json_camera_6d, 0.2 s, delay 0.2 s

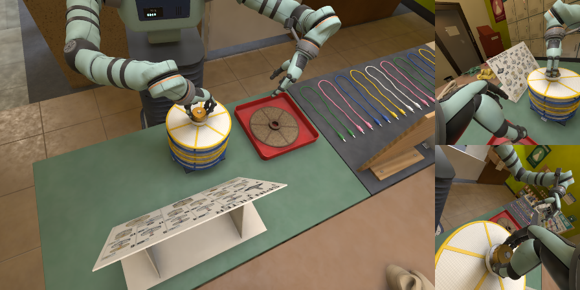R -55 -96 725, -9 53 84, 87 -38 33, 35, tips 13 16 104, 18 62 105, 3 64 105. L 168 -178 741, -57 41 71, 7 -84 54, 42, tips 13 -2 104, 13 -77 106, 6 -36 62. Base. Camera 772, 9 -53 -84
{"right": {"position": [-0.055, -0.096, 0.725], "rotation": [-0.490, -0.760, 0.427, 0.868, -0.376, 0.325], "gripper": 0.035, "thumb": [0.013, 0.016, 0.104], "index": [0.018, 0.062, 0.105], "middle": [0.003, 0.064, 0.105]}, "left": {"position": [0.168, -0.178, 0.741], "rotation": [-0.817, -0.359, -0.451, 0.073, -0.840, 0.537], "gripper": 0.042, "thumb": [0.013, -0.002, 0.104], "index": [0.013, -0.077, 0.106], "middle": [0.006, -0.036, 0.062]}, "base": [0.000, 0.000, 0.000]}

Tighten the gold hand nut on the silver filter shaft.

{"right": {"position": [-0.054, -0.095, 0.725], "rotation": [0.042, -0.842, 0.539, 0.995, 0.082, 0.051], "gripper": 0.019, "thumb": [0.015, 0.045, 0.095], "index": [0.017, 0.044, 0.100], "middle": [0.003, 0.052, 0.102]}, "left": {"position": [0.168, -0.178, 0.741], "rotation": [-0.817, -0.359, -0.451, 0.073, -0.840, 0.537], "gripper": 0.042, "thumb": [0.013, -0.002, 0.104], "index": [0.013, -0.077, 0.106], "middle": [0.006, -0.037, 0.061]}, "base": [0.000, 0.000, 0.000]}
